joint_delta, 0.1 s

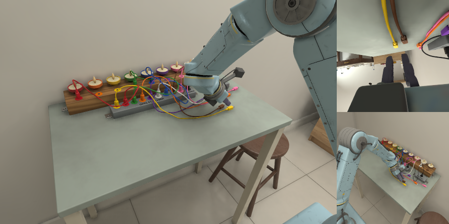R joints -19 33 -12 109 -66 66 -66, 538 -50 839, 2 -71 -70, 100 2 1, 18. Torso joints 373. Base. Camera 91 419 1244, 71 -38 -60, -45 -89 2

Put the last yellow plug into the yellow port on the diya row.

R507503498503498487505500 B500500500
